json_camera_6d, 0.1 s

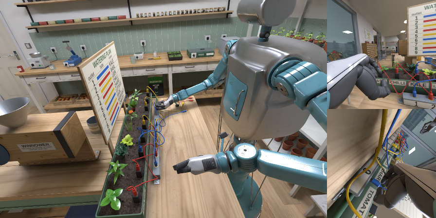R -63 -24 1116, -97 6 24, -17 50 -85, 7, tips 18 31 106, 18 63 108, 6 43 74. L 58 206 564, -60 36 71, 77 2 64, 12, tips 17 -28 106, 17 -66 108, 6 -44 74. Base. Camera 652, -7 -84 -54
{"right": {"position": [-0.063, -0.024, 1.116], "rotation": [0.171, 0.863, 0.475, -0.174, 0.501, -0.848], "gripper": 0.007, "thumb": [0.018, 0.031, 0.106], "index": [0.018, 0.063, 0.108], "middle": [0.006, 0.043, 0.074]}, "left": {"position": [0.058, 0.206, 0.564], "rotation": [-0.217, -0.933, 0.287, 0.770, 0.017, 0.638], "gripper": 0.012, "thumb": [0.017, -0.028, 0.106], "index": [0.017, -0.066, 0.108], "middle": [0.006, -0.044, 0.074]}, "base": [0.000, 0.000, 0.000]}

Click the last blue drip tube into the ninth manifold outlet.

{"right": {"position": [-0.065, -0.024, 1.115], "rotation": [0.171, 0.863, 0.475, -0.174, 0.501, -0.848], "gripper": 0.003, "thumb": [0.018, 0.034, 0.106], "index": [0.018, 0.058, 0.108], "middle": [0.006, 0.043, 0.075]}, "left": {"position": [0.057, 0.207, 0.564], "rotation": [-0.217, -0.933, 0.287, 0.770, 0.017, 0.638], "gripper": 0.012, "thumb": [0.017, -0.027, 0.106], "index": [0.017, -0.066, 0.108], "middle": [0.006, -0.044, 0.073]}, "base": [0.000, 0.000, 0.000]}
